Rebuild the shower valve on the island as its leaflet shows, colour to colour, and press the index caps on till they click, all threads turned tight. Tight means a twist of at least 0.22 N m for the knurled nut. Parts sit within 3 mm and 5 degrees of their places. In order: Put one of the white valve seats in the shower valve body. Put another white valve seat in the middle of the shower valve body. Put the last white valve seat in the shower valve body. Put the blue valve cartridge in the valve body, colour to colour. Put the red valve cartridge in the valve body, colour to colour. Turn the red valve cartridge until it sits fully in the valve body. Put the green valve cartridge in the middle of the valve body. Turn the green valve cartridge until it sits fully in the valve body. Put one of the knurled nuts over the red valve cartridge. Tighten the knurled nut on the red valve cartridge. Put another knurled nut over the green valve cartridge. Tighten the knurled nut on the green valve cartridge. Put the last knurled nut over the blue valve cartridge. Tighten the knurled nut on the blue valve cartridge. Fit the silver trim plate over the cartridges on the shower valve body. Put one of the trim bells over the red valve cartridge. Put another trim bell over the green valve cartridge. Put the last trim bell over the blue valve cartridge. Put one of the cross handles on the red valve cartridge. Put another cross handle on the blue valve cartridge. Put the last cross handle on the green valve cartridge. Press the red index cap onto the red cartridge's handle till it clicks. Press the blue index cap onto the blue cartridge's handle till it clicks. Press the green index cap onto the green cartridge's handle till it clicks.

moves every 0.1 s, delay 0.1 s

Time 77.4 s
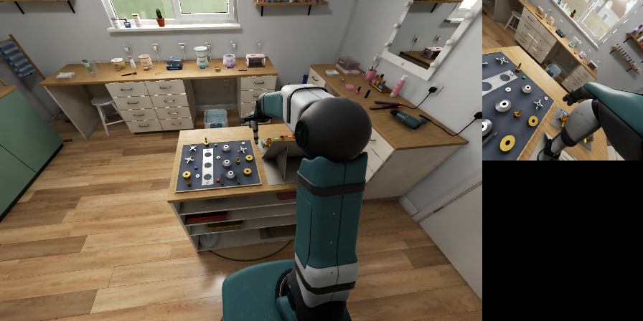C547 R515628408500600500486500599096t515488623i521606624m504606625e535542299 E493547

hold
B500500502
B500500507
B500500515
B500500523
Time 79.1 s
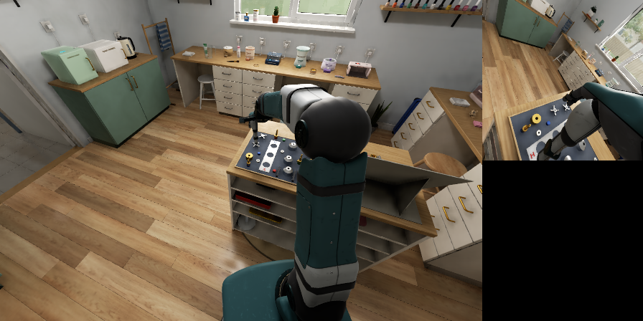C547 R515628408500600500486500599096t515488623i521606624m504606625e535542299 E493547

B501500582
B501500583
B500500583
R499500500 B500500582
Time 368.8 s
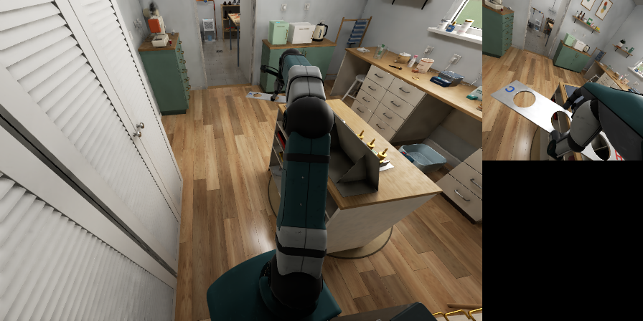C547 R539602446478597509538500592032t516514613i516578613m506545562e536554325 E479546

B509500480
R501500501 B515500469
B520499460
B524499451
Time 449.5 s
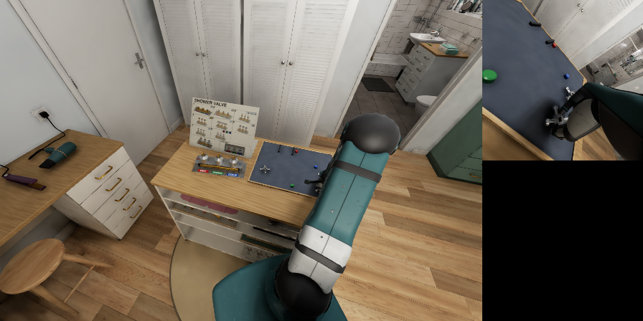C545 R600687382511599496536499593011t515528625i515565626m507544574e565560324 E484546

Rt501506498i501494498m500500497
R491495506i501496498
R490482506499500499500t500508498i501494498m500500497
R478473508499498499500t500507499m500500497
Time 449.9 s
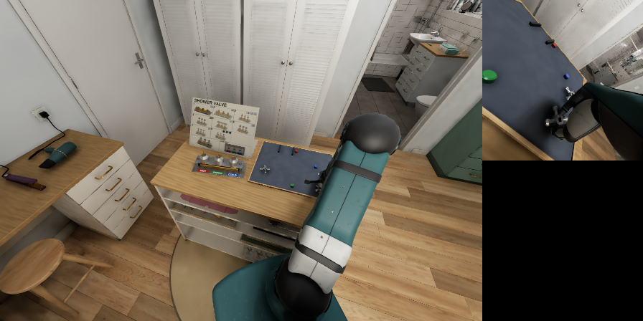C546 R600683382511599496536499593010t515529624i515564625m507544572e563557321 E484546

R458470511499494499500m500500497
R442475513499490499500m500500497
R432483514500488500500
R427489515500487500500m500500497
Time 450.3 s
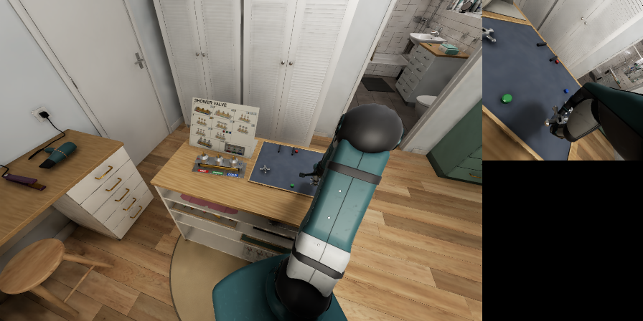C545 R585673385512599498525499597010t515529625i515564625m507544568e552549316 E484546

R424490515499486500500
R423490515499485500500
R424490515500485500500
R425490516500485500500
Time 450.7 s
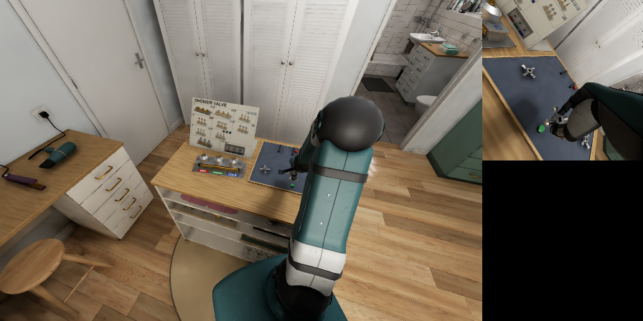C545 R556668389512599500503499600010t515529625i515564625m507544566e540545314 E484546

R425490517500485501500
R425490519500486501500
R426491520500486501500
R428491522500487501500
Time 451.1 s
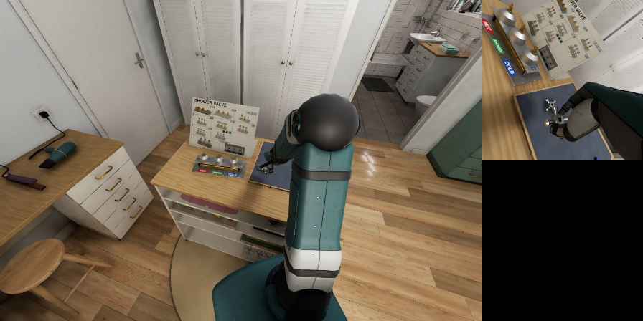C545 R524662397511599503478499598010t515529625i515564625m507544566e530545315 E484546

R429491523500487501500
R429490524500488501500
R431491525500489501500
R433491527500490501500
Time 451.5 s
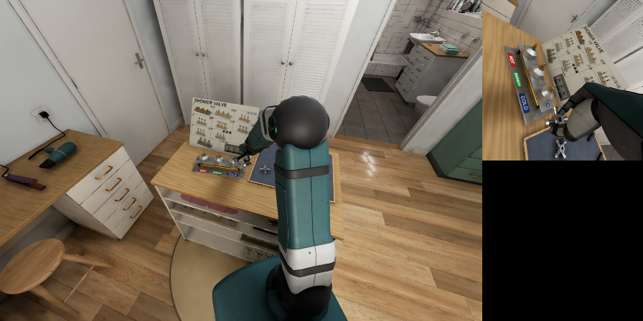C545 R499658405510599504463500593010t515529625i515564625m507544566e521549319 E484546

R435491528500490501500
R435491529500491501500
R436491530500492501500
R437492530500492501500
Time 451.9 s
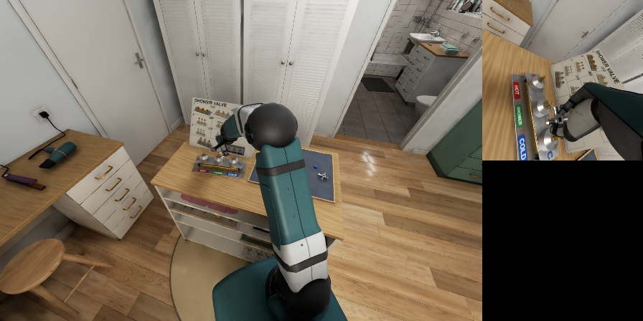C545 R472654416509599505450500587010t515529625i515564625m507544566e510558326 E484546

R439495529501493501500
R449503525501494501500
R465513519500496501500
R481514512
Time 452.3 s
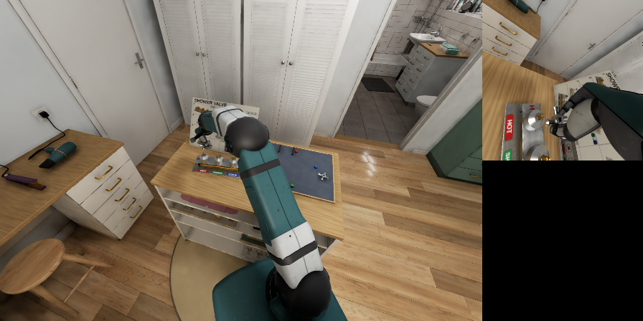C545 R448653426509599506442501581010t515529625i515564625m507544566e500571334 E484546

R492508507501499501500
hold
hold
R501502504
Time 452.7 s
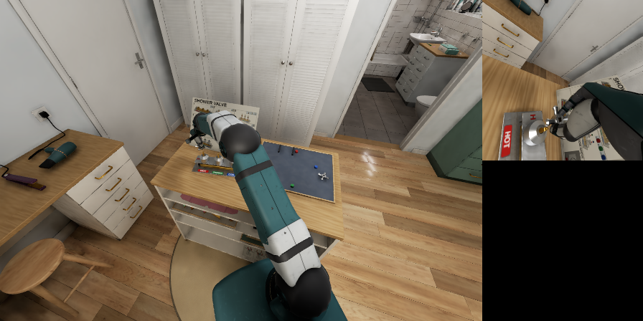C545 R445655427508599507441500581010t515529625i515564625m507544566e499573335 E484546

hold
hold
hold
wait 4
R502501506
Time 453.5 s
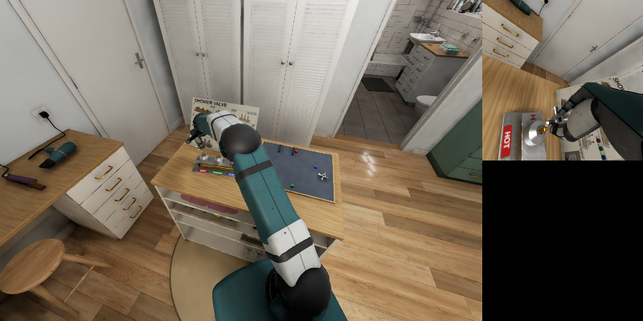C545 R445655427508599507441499581010t515529625i515564625m507544566e499573335 E484546

R503501506
hold
hold
hold
hold
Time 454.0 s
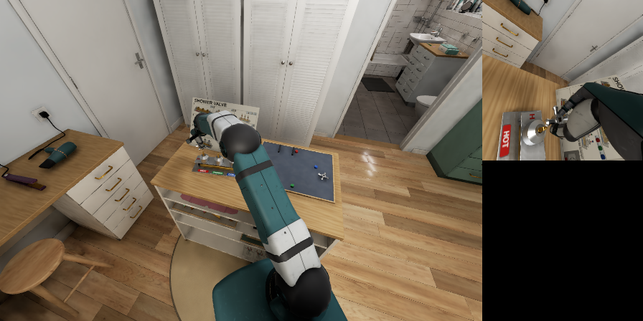C545 R446655428508599507441499581010t515529625i515564625m507544566e499574335 E484546

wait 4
R504509502
R506516500
R505516501
R503513502500500500500
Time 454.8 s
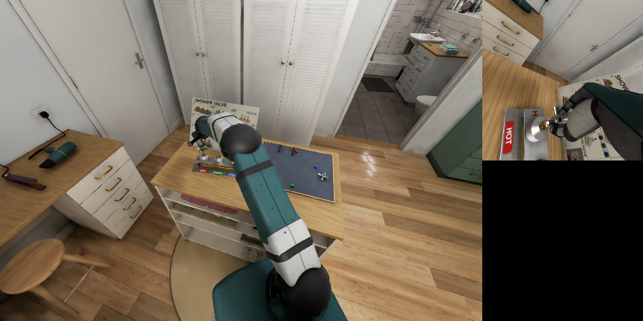C545 R447660427508599507442499581010t515529625i515564625m507544566e499574335 E484546

R502511503
R501510504
R501510504
R501510504
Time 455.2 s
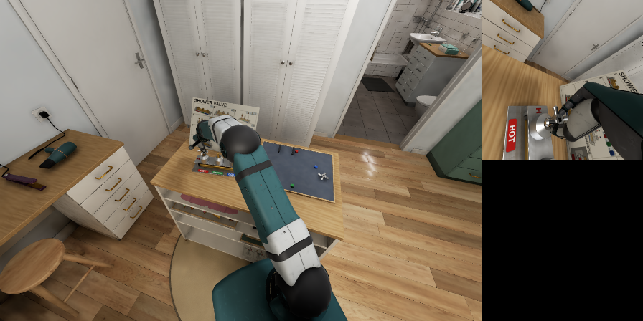C545 R448664426508599507442499581010t515529625i515563625m507544566e499576336 E484546

R501511504499501501500
R501510504
R501507504
hold
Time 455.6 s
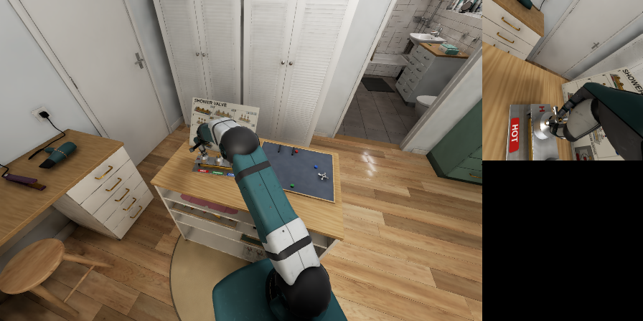C545 R448667427508599506442499582010t515529625i515563625m507544566e498577337 E484546

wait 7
Rt500504499i500497499
R501503504t500499500i500499500
Rt500498500i500502500
R501499504t500496500i500504500
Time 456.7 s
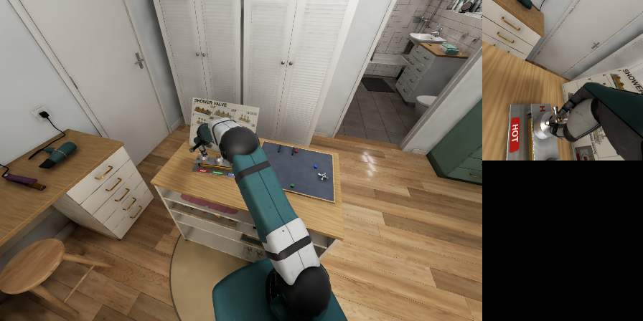C545 R448667427508599506442500582012t515528625i515564625m507544566e498577337 E484546

R501487504t500495500i500506500m500500502
R505474503m500498504
R520466501500503501500t500498500i500502500m500499504
R537466498499506501500m499500505
